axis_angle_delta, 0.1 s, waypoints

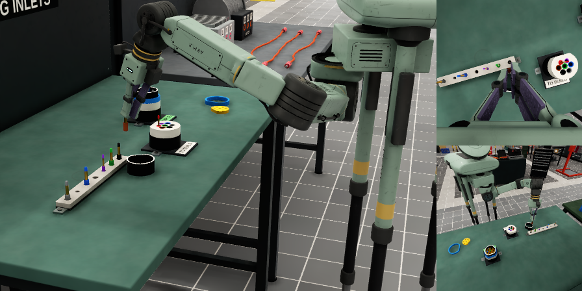R 739 115 1001, 31 -22 -93, -56 -83 0, 5. Base. Camera 546 1578 1460, -1 -94 -35, -100 1 2

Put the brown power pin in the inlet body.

position: -4.2 -7.1 0.0; rotation: -0.02 0.03 -1.00 10.0; gripper: 0.0
base: 0.1 0.0 0.0
